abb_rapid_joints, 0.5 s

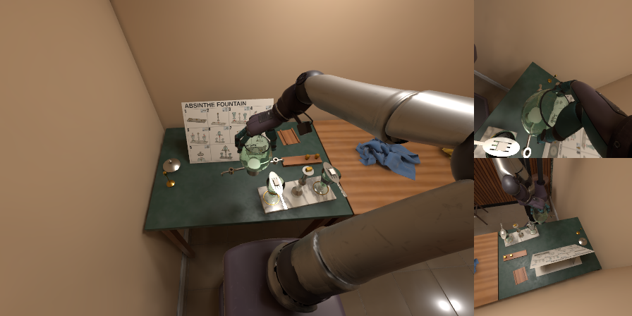R joints 76 21 79 108 18 65 -93, 408 53 328, 1 1 -100, 6 100 1, 94, tips 15 -8 124, 24 102 124, 6 101 125, -11 43 56, -22 42 51. Torso joints 777. Base. Camera 16 147 795, 61 -5 -79, -8 -100 0
MoveAbsJ [75.9,21.1,78.7,108.0,18.4,64.9,-92.8], vmax, fine, tool0;
g_MoveTo 94.3;
Set_thumb [15.0,-7.5,123.7];
Set_index [24.1,102.2,124.5];
Set_middle [5.9,101.5,125.2];
Set_ring [-10.5,43.1,55.7];
Set_little [-22.1,41.6,51.0];
Set_torso [777.3];
Set_base [0.0,0.0,0.0];

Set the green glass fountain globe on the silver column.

MoveAbsJ [90.0,23.4,77.4,98.5,14.3,80.9,-99.4], vmax, fine, tool0;
g_MoveTo 79.6;
Set_thumb [16.7,29.4,124.5];
Set_index [22.8,81.0,126.5];
Set_middle [6.1,85.6,125.1];
Set_ring [-10.7,43.4,55.4];
Set_little [-21.6,41.6,50.9];
Set_base [0.2,0.0,0.0];
